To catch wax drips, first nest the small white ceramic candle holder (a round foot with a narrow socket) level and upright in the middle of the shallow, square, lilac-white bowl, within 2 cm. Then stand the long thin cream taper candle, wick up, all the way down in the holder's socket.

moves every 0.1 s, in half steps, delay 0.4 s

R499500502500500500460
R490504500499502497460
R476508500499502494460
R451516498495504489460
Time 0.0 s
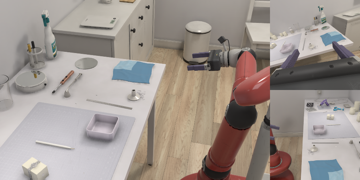C535 R557680562408525531532503595110e584672462

R425528497493508485472
R406538496492512480500
R400544494493512478500
R400548497493512478500e477510474
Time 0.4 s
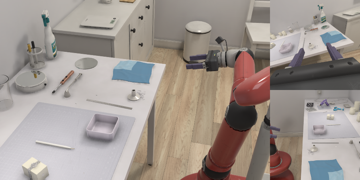C535 R552681561410529532534503594058e584673459

R401554495493512478500
R401556495493512478500
R404556495492512480500
R407556497493510483500
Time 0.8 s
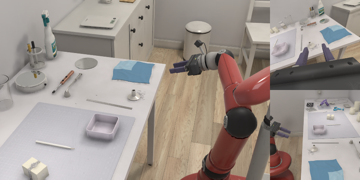C535 R533690560418543537542503591045e581675453

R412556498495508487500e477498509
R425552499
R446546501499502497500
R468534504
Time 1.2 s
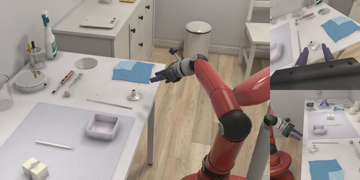C535 R513701559428556540549501587045e576675452

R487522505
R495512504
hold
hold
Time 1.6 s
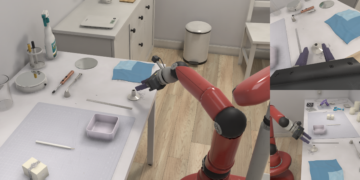C535 R500711559431559541551500586045e574674455

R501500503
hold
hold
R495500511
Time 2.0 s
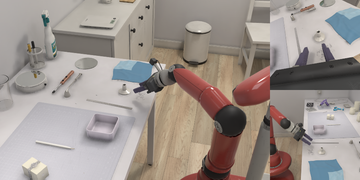C535 R499713559431559541551500586045e574674456

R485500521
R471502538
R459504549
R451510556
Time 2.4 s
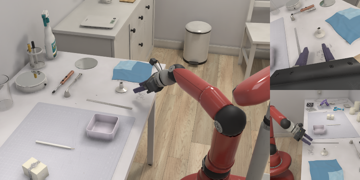C535 R499713560431559541551500586045e574674457

R451516554
R455524544
R462532534
R470530523
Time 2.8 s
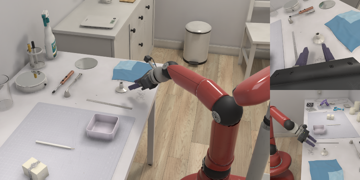C535 R491714569431559541551500586045e574670470

R477526516
R487516508
R492508504
hold
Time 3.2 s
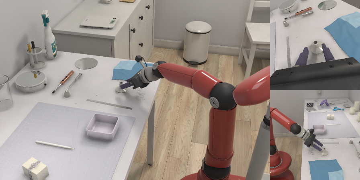C535 R483720577431559541551500586045e574669484

R500500500
hold
hold
hold
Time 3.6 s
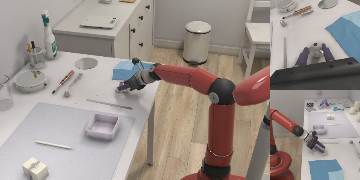C535 R480722578431559541551500586045e575669488

hold
hold
R504498501
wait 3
R498498503
R495498507
R493498510
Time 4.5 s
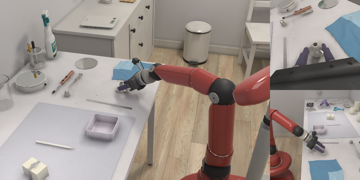C535 R481722578431559541551500586045e575669488

R492498512
R493498510
R495500507
R498498503
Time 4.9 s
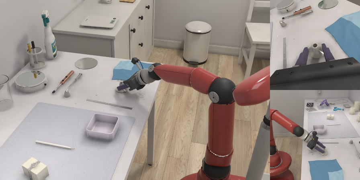C535 R480722579431559541551500586045e575669490

R499498502
hold
hold
R502498501500502500460
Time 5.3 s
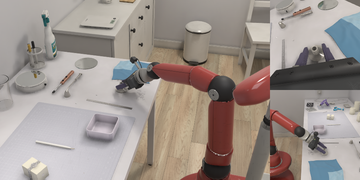C535 R478722581431559541551500586045e575669493

R502498501500502500460
R501498498500500500464
hold
hold
R502500501
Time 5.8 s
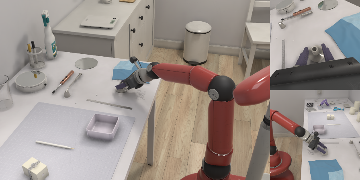C535 R478722581431559542552500586029e575669493

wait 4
R503488499
R502474497
R497452486500498500500
R494436469
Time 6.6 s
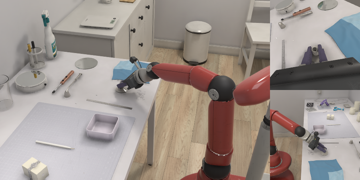C535 R478722581431559541551500586020e575669493

R490432444500496500500e489500439
R486442422500494500500e486504425
R481462407502492501500e488508419
R478480398502490501500e495510419
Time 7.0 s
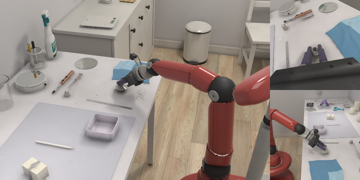C535 R477714578431560541551500586020e575669489

R477492392499490502500e500512422
R477496392498490499500e504516427
R479498393500490500500e507518430
R478498390500490500500e511520432
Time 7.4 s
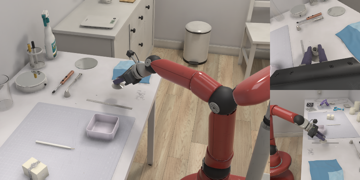C535 R474706560429559537546499589020e573670472

R478498390500490500500e513520436
R477498392499490502500e512522440
R479500393499490502500
R481500397498490499500
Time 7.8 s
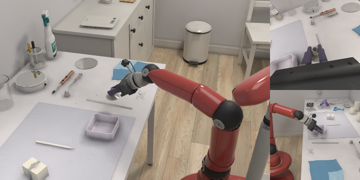C535 R468706537426559532540499592020e574674457

R484502411500492500500e498528443
R486504429500492500500e493530447
R490506452
R495504475
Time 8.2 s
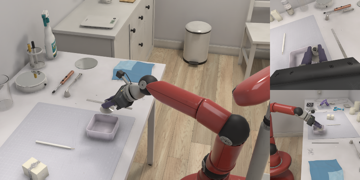C535 R464706515424559527534500594020e576678446

R500500490
hold
R502498501
hold
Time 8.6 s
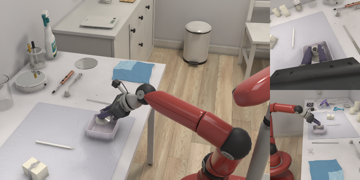C535 R461707504423559525530500595020e575683438

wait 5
R502506504
R502516504
R502532504e497504493
R502544504e490510486
R501546506e492508490
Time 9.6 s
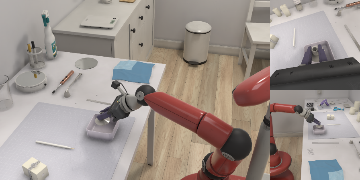C535 R461707504423559525530500595020e576683438

R502540504e498500499
R503528502e502498501
R503518502e502498501
R502510501
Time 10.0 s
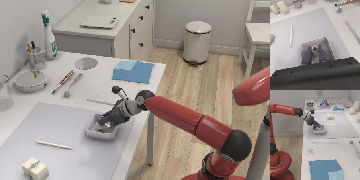C535 R461716504423559525530500595020e575684437

R502506501
hold
hold
hold
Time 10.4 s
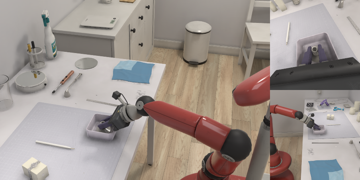C535 R461720505423559524530500595020e575683437

R502500501500500500510
hold
hold
hold
R502492501
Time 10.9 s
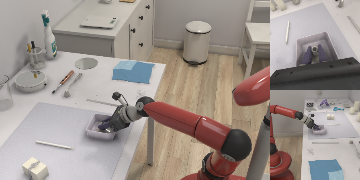C535 R461721504423559525530500595027e575683437

R504480501
R504462501
R502444497
R487438491
R465444481499498502500
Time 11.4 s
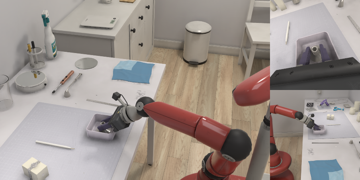C535 R461720504423559525530500595030e575683437

R436462470
R412480461500496500500e437510503
R399498457
R395506455
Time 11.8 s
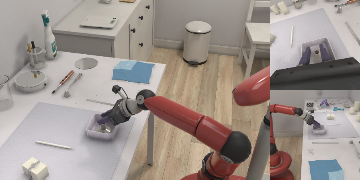C535 R460709503423559525530500595030e572684436

R397514456501496503500
R400524455
R411532460
R429540466499498502500
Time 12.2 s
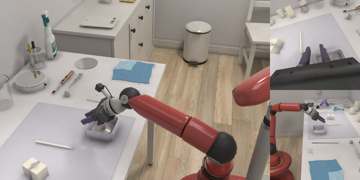C535 R441706495423560523528500596030e558687437

R453536477
R475524487
R491512496
R498504499
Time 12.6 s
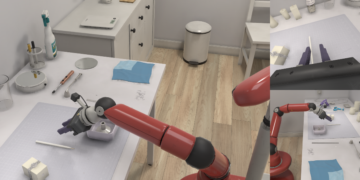C535 R421712486423559522527499596030e543693436

hold
hold
hold
R501504503
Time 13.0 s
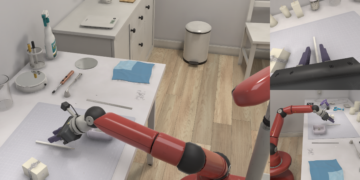C535 R416717484422559521526500596030e541695436

R499514502
R496524502
R496530502
R498530503
R499522502
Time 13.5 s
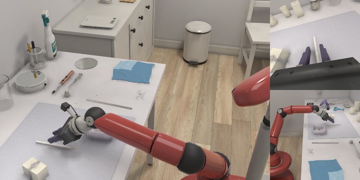C535 R416718484422559521526500596030e540696436

R502512501
R502506501
hold
R502500501
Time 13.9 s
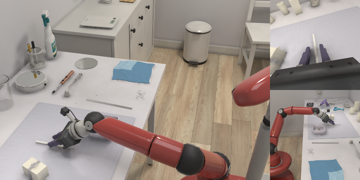C535 R415724484422559521526500596030e540697435

hold
hold
R502498501500500500470
hold
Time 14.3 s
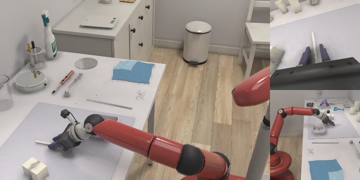C535 R415726484422559521526500596030e540697435

hold
hold
hold
hold
hold
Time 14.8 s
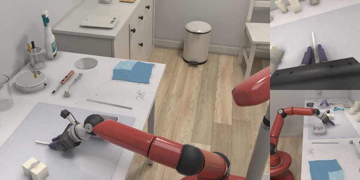C535 R415726484422559521526500596009e539697435

hold
R502486501
R504472501503498499500
R509456504509492497500
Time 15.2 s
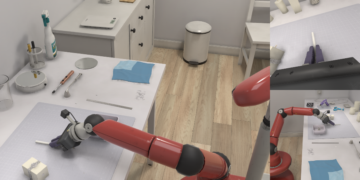C535 R415726484422559521526500596007e539697435

R517448507520484492500
R528444512533474487500
R537452516544466482500
R542456517551462479500
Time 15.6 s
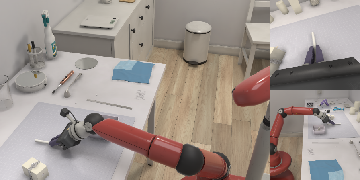C535 R415723484422559521525498597008e540696436

R544460518552460478500
R544462518551458475500
R542464520551456475500
R541466518550456476500
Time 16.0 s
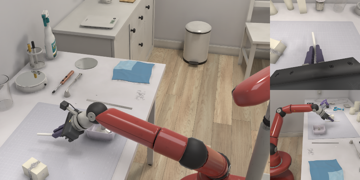C535 R421712486424562522504472596008e545690440

R544470518550456476500
R544472518549454475500
R544474518549454475500
R544474518547454474500
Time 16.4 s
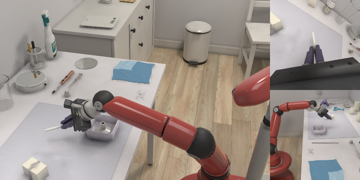C535 R429705490429566523470441575008e551684445

R544476518547454474500
R542478520544452475500
R544480518544450475500
R544482518544450475500
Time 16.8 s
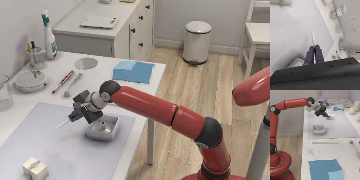C535 R438700493433570524440429537008e558679452

R542486517544450475500
R542488517543450473500
R544488518541450475500
R544490518540448474500
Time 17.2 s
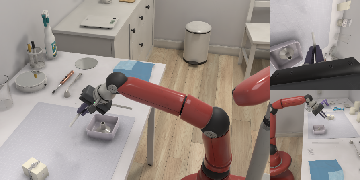C535 R446695497438574525422438490008e565674459

R544494518538448473500
R542498517538450473500
R540502516536454476500
R531508512527464482500
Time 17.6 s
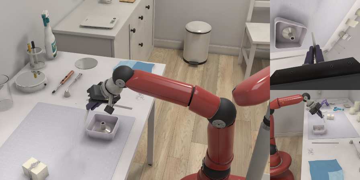C535 R455693500442577526425462446008e571671467

R520512509515478489500
R511512505506490495500
R506508502
hold
